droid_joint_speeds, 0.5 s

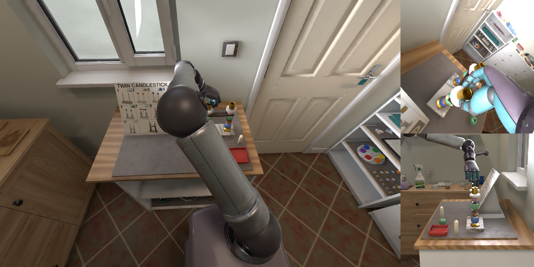R joints -43 44 -42 74 -9 71 93, 610 63 227, 0 1 -100, 16 -99 -1, 29, tips 14 24 125, 24 68 125, 6 68 125, -10 40 66, -22 39 60. Torso joints 704. Base. Head -4 52. Camera 17 150 753, 62 -5 -78, -7 -100 0

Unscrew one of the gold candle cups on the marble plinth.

[0.07, 0.12, -0.03, -0.20, 0.11, 0.29, 0.23, 0.91, 0.004, 0.028, -0.011, -0.001, -0.018, -0.006, 0.000, -0.017, -0.008, 0.000, 0.000, -0.006, 0.001, 0.000, -0.004, 0.000, 0.000, 0.000, 0.000, 0.00, 0.00]
